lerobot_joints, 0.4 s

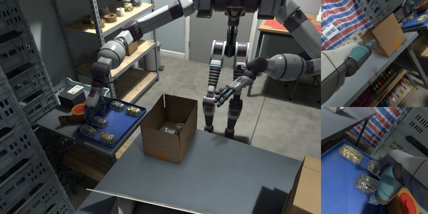R joints 67 62 -43 73 59 -49 19, 804 -643 59, 0 0 -100, 98 -21 0, 65, tips 21 15 153, 30 101 154, 6 101 155. L joints 56 50 -58 132 12 -55 44, 590 49 100, 32 -15 -94, -78 52 -35, 35, tips 72 -128 92, 38 -177 120, 6 -189 126. Torso joints 450. Base. Camera 1673 34 913, -74 -26 -62, -29 96 -5
{"right_j1.pos": 66.8, "right_j2.pos": 62.3, "right_j3.pos": -43.3, "right_j4.pos": 72.7, "right_j5.pos": 58.8, "right_j6.pos": -49.3, "right_j7.pos": 18.8, "right_grip.pos": 55, "right_thumb_x.pos": 21.2, "right_thumb_y.pos": 15.2, "right_thumb_z.pos": 153.0, "right_index_x.pos": 30.2, "right_index_y.pos": 100.8, "right_index_z.pos": 154.4, "right_middle_x.pos": 5.6, "right_middle_y.pos": 100.6, "right_middle_z.pos": 154.6, "left_j1.pos": 55.7, "left_j2.pos": 49.7, "left_j3.pos": -57.8, "left_j4.pos": 131.9, "left_j5.pos": 12.3, "left_j6.pos": -54.6, "left_j7.pos": 44.0, "left_grip.pos": 29, "left_thumb_x.pos": 72.5, "left_thumb_y.pos": -127.8, "left_thumb_z.pos": 91.8, "left_index_x.pos": 37.6, "left_index_y.pos": -176.7, "left_index_z.pos": 119.9, "left_middle_x.pos": 6.2, "left_middle_y.pos": -189.5, "left_middle_z.pos": 126.0, "t1.pos": 450.4, "forward.pos": 0.0, "left.pos": 0.0, "turn_left.pos": 0.0}

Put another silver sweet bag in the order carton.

{"right_j1.pos": 65.7, "right_j2.pos": 61.5, "right_j3.pos": -44.0, "right_j4.pos": 71.4, "right_j5.pos": 58.1, "right_j6.pos": -47.0, "right_j7.pos": 19.0, "right_grip.pos": 53, "right_thumb_x.pos": 21.2, "right_thumb_y.pos": 17.2, "right_thumb_z.pos": 153.0, "right_index_x.pos": 30.2, "right_index_y.pos": 98.8, "right_index_z.pos": 154.4, "right_middle_x.pos": 5.6, "right_middle_y.pos": 98.6, "right_middle_z.pos": 154.6, "left_j1.pos": 55.7, "left_j2.pos": 49.7, "left_j3.pos": -57.8, "left_j4.pos": 131.9, "left_j5.pos": 12.4, "left_j6.pos": -54.6, "left_j7.pos": 44.0, "left_grip.pos": 29, "left_thumb_x.pos": 72.9, "left_thumb_y.pos": -128.0, "left_thumb_z.pos": 91.5, "left_index_x.pos": 37.7, "left_index_y.pos": -176.8, "left_index_z.pos": 119.8, "left_middle_x.pos": 6.1, "left_middle_y.pos": -189.1, "left_middle_z.pos": 126.3, "t1.pos": 450.2, "forward.pos": 0.0, "left.pos": -0.1, "turn_left.pos": 0.0}
